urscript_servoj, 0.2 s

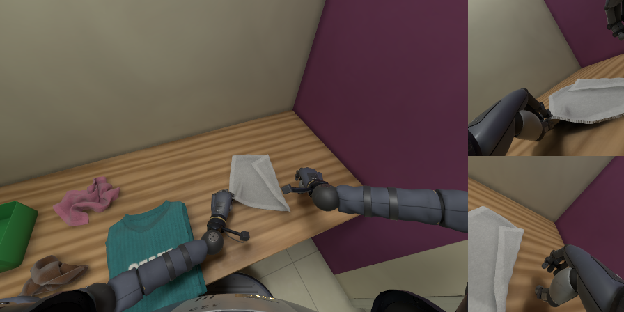R joints 59 58 -105 114 0 -61 103, 488 -257 112, 17 -2 -98, 97 -14 18, 34, tips 15 23 124, 21 72 125, 4 72 125, -13 71 122, -27 73 109. L joints 6 18 -61 86 -71 -45 108, 470 13 39, 60 -20 -78, -79 2 -61, 0, tips 17 -39 124, 22 -52 126, 3 -45 124, -12 -47 122, -28 -48 109. Torso joints 846. Base. Head 0 52. Camera 126 0 752, 62 0 -78, 0 -100 0
servoj([1.0264, 1.0073, -1.8263, 1.9821, 0.0055, -1.0615, 1.8025]) # right
rq_move(164) # right
set_thumb([0.015, 0.023, 0.124]) # right
set_index([0.021, 0.072, 0.125]) # right
set_middle([0.004, 0.072, 0.125]) # right
set_ring([-0.013, 0.071, 0.122]) # right
set_little([-0.027, 0.073, 0.109]) # right
servoj([0.1046, 0.3208, -1.0661, 1.5069, -1.2364, -0.7911, 1.8763]) # left
rq_move(255) # left
set_thumb([0.017, -0.039, 0.124]) # left
set_index([0.022, -0.052, 0.126]) # left
set_middle([0.003, -0.045, 0.124]) # left
set_ring([-0.012, -0.047, 0.122]) # left
set_little([-0.028, -0.048, 0.109]) # left
set_torso([0.846])
set_base([0.000, 0.000, 0.0000])
set_head([-0.0011, 0.9007])

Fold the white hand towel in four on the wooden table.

servoj([1.0223, 0.9949, -1.8252, 1.9859, 0.0143, -1.0767, 1.7998]) # right
rq_move(183) # right
set_thumb([0.015, 0.029, 0.123]) # right
set_index([0.021, 0.069, 0.125]) # right
set_middle([0.004, 0.069, 0.125]) # right
set_ring([-0.013, 0.069, 0.122]) # right
set_little([-0.027, 0.070, 0.109]) # right
servoj([0.1048, 0.3208, -1.0663, 1.5066, -1.2375, -0.7911, 1.8773]) # left
set_thumb([0.021, -0.078, 0.101]) # left
set_index([0.018, -0.026, 0.113]) # left
set_middle([0.006, -0.037, 0.119]) # left
set_base([0.000, 0.000, -0.0001])
